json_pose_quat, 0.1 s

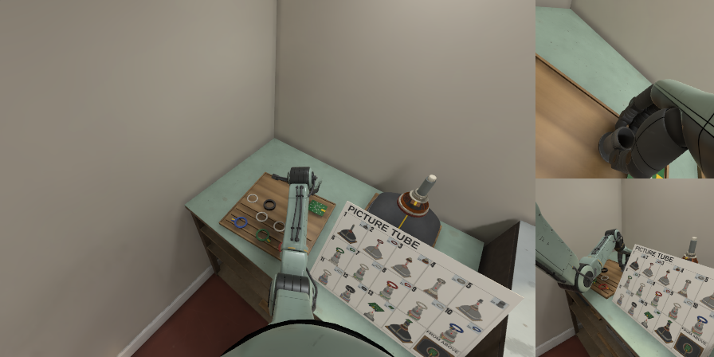R 740 172 46, 0 0 -100, 100 -10 0, 28, tips 20 31 148, 31 78 150, 8 77 150, -14 49 74. Base. Camera 102 35 819, 62 30 -72, 43 -90 0
{"arm": {"position": [0.740, 0.172, 0.046], "rotation": [0.002, -0.741, -0.672, -0.001], "gripper": 0.028, "thumb": [0.020, 0.031, 0.148], "index": [0.031, 0.078, 0.150], "middle": [0.008, 0.077, 0.150], "ring": [-0.014, 0.049, 0.074]}, "base": [0.000, 0.000, 0.000]}

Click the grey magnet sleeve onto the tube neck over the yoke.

{"arm": {"position": [0.740, 0.172, 0.049], "gripper": 0.013, "thumb": [0.021, 0.050, 0.143], "index": [0.030, 0.070, 0.148], "middle": [0.007, 0.068, 0.146], "ring": [-0.014, 0.050, 0.071]}}
